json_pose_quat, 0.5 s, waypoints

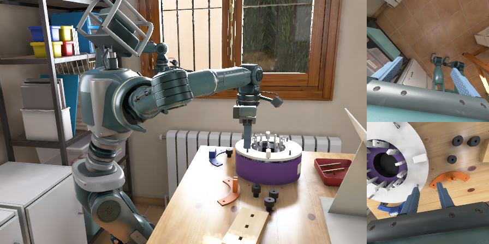R 301 -454 134, -2 -2 -100, -68 -74 3, 39. L 384 325 186, 0 0 -100, 0 -100 0, 110. Base. Camera -310 -1176 465, 46 85 -27, 88 -48 -3
{"right": {"position": [0.301, -0.454, 0.134], "rotation": [0.014, 0.931, -0.364, -0.007], "gripper": 0.039}, "left": {"position": [0.384, 0.325, 0.186], "rotation": [0.000, 1.000, 0.000, 0.000], "gripper": 0.110}, "base": [0.000, 0.000, 0.000]}

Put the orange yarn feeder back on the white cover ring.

{"right": {"position": [0.231, -0.489, 0.085], "rotation": [0.015, 0.931, -0.364, -0.008]}}
